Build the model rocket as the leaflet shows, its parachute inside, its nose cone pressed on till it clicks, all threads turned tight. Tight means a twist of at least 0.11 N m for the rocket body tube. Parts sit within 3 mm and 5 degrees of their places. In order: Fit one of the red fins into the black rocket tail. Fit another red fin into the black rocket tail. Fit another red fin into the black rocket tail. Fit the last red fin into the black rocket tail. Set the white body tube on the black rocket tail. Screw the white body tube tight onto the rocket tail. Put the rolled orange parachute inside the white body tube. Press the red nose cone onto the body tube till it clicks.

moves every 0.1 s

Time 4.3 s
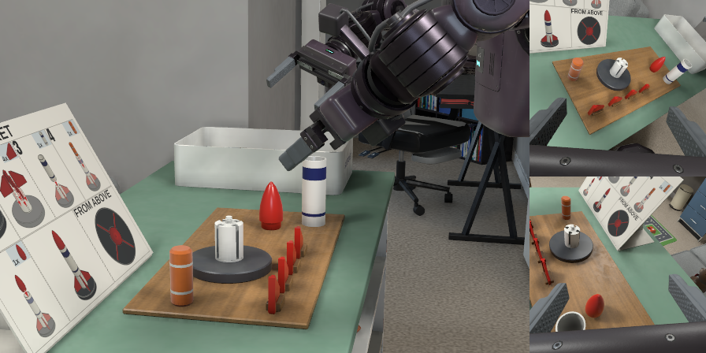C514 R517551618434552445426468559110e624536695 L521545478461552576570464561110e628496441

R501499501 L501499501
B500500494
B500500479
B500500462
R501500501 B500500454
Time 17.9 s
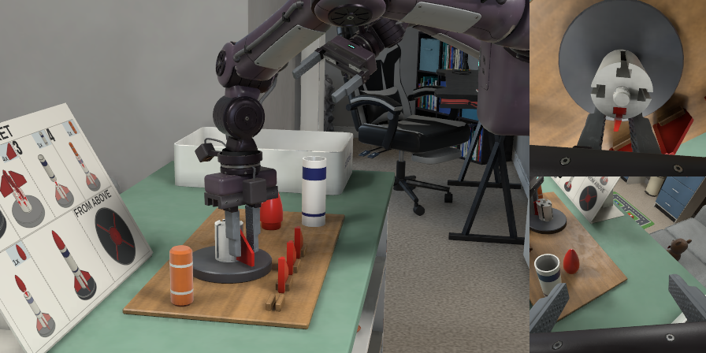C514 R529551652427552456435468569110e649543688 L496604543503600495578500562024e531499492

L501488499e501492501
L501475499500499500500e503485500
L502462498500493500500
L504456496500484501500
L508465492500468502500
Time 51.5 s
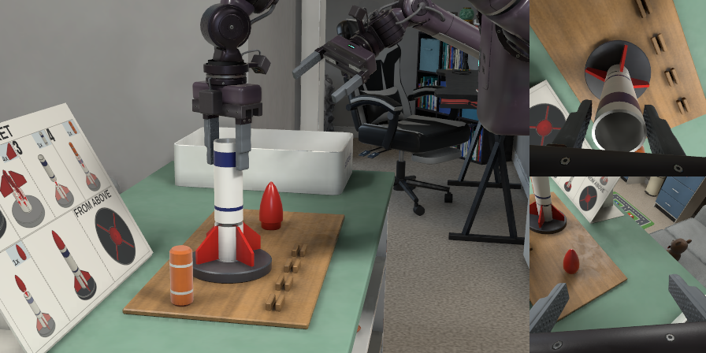C514 R529551652427552456435468569110e649543688 L490570551501600500573499432055e539473499

hold
hold
L501500499500476500500
L501500499500452500500
L501500498500443500500
L501500498500443500500
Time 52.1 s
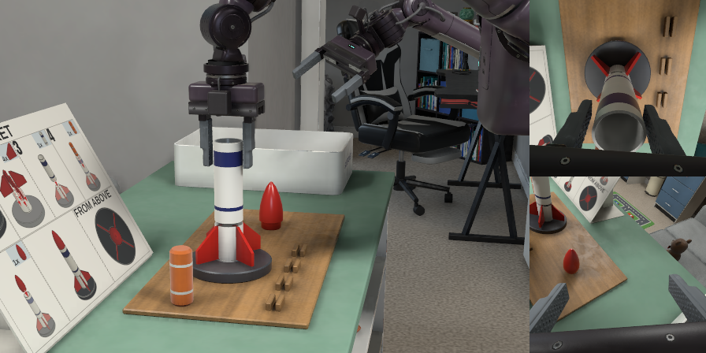C514 R529551652427552456435468569110e649543688 L490570551501600500599499484055e537477497

L501500498499443500500
L501499499499443500500
L501499500500443500500e498503501
L501500499500443500500
L502500499500443500500e500499502
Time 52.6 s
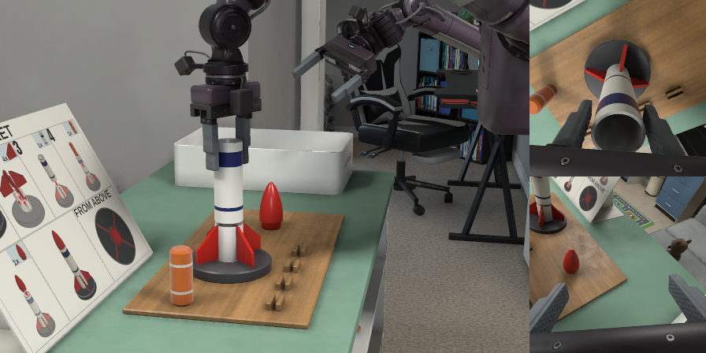C514 R529551652427552456435468569110e649543688 L490570551501600500560499580055e535482495

L501500498500443500500
L501499499499443500500e500499503
L501500499499443500500
L501499499499444500500e500498503
L501499498500443500500
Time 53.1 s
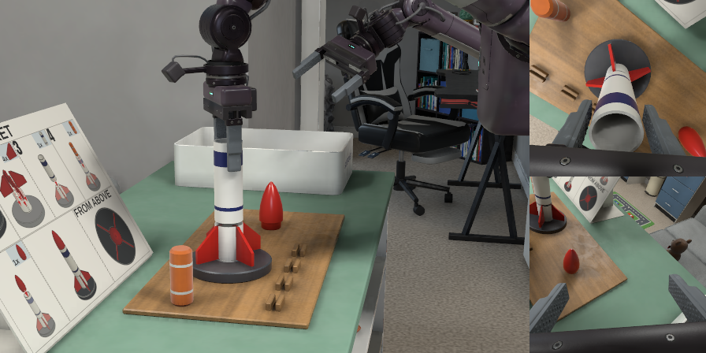C514 R529551652427552456435468569110e649543688 L490570551501600500456501590055e536481495

L501499499500443500500e500499502
L501500499499443500500
L501499499499443500500e499499503
L501500499500443500500e499500502
L501500499500443500500e500499502
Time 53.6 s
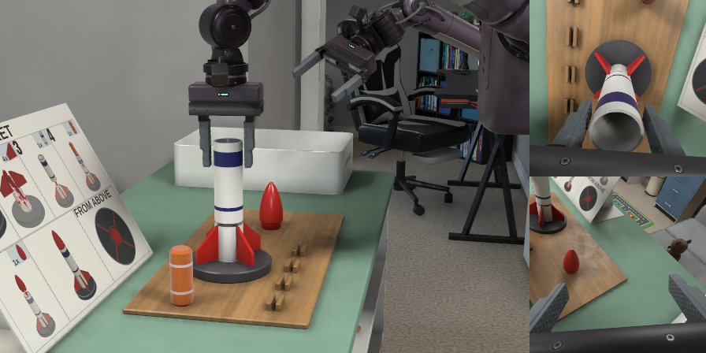C514 R529551652427552456435468569110e649543688 L490570551501600500400501503055e535481495

L501500498499443500500
L501499499499444500500e499500503
L501500499500443500487e500499502
L501499499500443500500e500499502
L501499498500447500500e499501502
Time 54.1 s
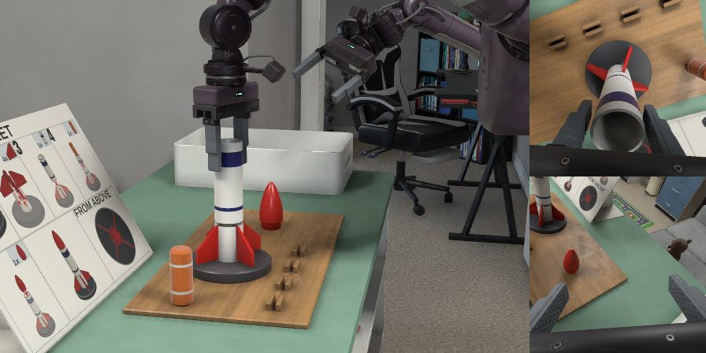C514 R529551652427552456435468569110e649543688 L490570551501600500452501413055e536481495

L501499499500467500500
L501500499500493500500
L501500499500523500500
L501500499500547500495e502492506
L501500499501557500500
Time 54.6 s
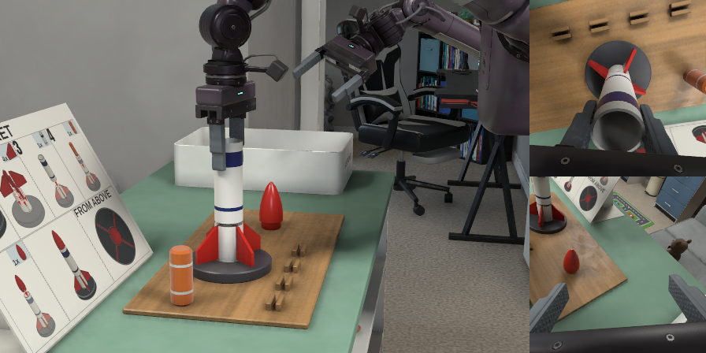C514 R529551652427552456435468569110e649543688 L490570551501600500445500417045e536480496

L501500499501558500500
L501500499501558500500
L501500499501557500500
L501500499501558500500e500499502
L501500499501558499500
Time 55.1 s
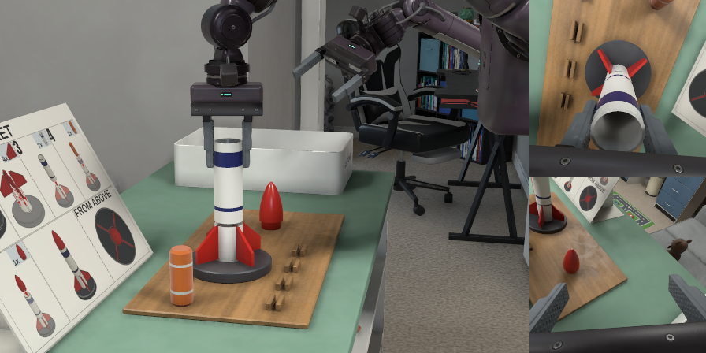C514 R529551652427552456435468569110e649543688 L490570551500600499401501512045e537476498

L500500499501558499500e499502501
L500500499501558499500
L500500499501558499500e499502501
L500500499501558500500e498503500
L500500499501558500500e499501501
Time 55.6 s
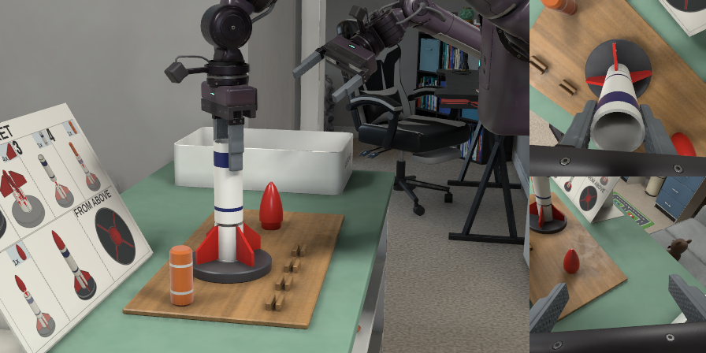C514 R529551652427552456435468569110e649543688 L490570551501600500467501594045e538476498

L500500499501558500500e499502501
L500500499501557500500
L500500499501558500500e499501501
L500499500501558500500e498503500
L500499500501558499500e498502501
